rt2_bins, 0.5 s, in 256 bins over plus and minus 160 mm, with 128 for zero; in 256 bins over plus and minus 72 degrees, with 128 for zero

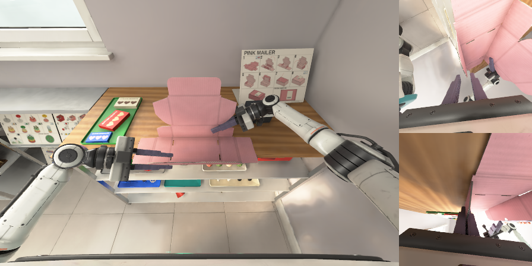R 578 -69 902, -5 86 -51, -100 -1 9, 3. L 388 108 941, 19 -88 -44, 92 0 39, 30. Base. Head 0 48. Camera 148 0 1356, 67 0 -74, 0 -100 0

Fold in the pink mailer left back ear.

0 128 128 128 128 128 128 254 193 190 142 153 165 138 255 128 128 128 128 128
